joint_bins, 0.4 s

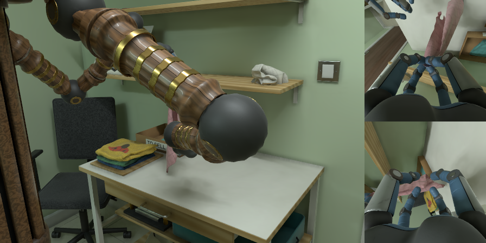R joints 96 67 -141 134 -33 -31 -56, 543 -225 220, 84 38 -39, -55 53 -65, 44, tips 0 -32 179, 32 0 179, 0 32 179, -32 0 179. L joints 21 47 -57 123 47 -104 13, 623 -77 419, 33 -43 -84, -47 70 -54, 1, tips 0 11 175, 10 1 174, -2 -10 175, -12 0 175. Torso joints 452. Base. Camera -358 -874 617, 76 59 -28, 61 -79 -4

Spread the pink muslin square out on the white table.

128 128 128 128 128 128 128 58 128 128 128 128 128 128 128 128 128 128 128 128 128 128 128 128 128 128 128 0 128 128 128 128 128 128 128 128 128 128 128 128 128 128 128 128
